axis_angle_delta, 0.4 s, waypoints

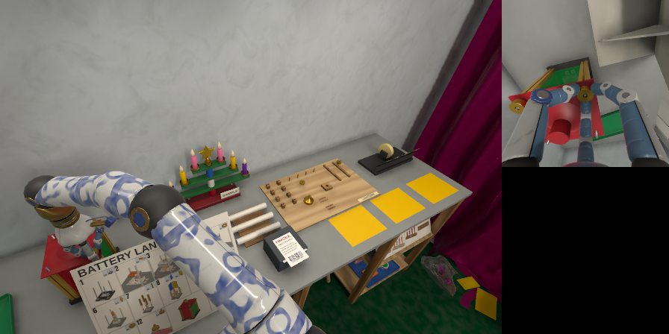R 574 353 200, -1 0 -100, -72 70 0, 18, tips 0 -18 146, 16 9 146, -13 9 146. Base. Camera 16 114 857, 68 -34 -65, -45 -89 0

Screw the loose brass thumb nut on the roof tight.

position: 0.0 -0.1 0.1; rotation: -0.01 0.00 -1.00 51.8; gripper: 0.3; thumb: 0.0 1.6 -0.8; index: -2.2 -1.2 -1.4; middle: 1.8 -1.4 -1.2
base: 0.0 0.0 0.0
